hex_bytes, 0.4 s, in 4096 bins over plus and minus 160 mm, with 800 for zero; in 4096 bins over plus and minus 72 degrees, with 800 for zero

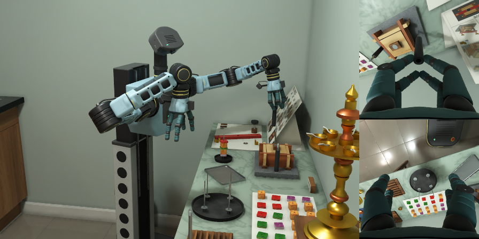R 3 481 1435, 0 100 0, 45 0 89, 112, tips 19 -66 131, 19 66 131, -19 66 131, -19 -66 131. L 476 511 1906, 21 97 -13, 54 -1 84, 14, tips 18 14 131, 19 -16 131, -19 -6 127, -19 7 128. Base. Camera 776, 0 29 96, 100 0 0

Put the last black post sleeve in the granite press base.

80080080080080080000080080080080080080080080080080080080078E7FB80E800800800FFF800800800800800800800800800800800800800800800
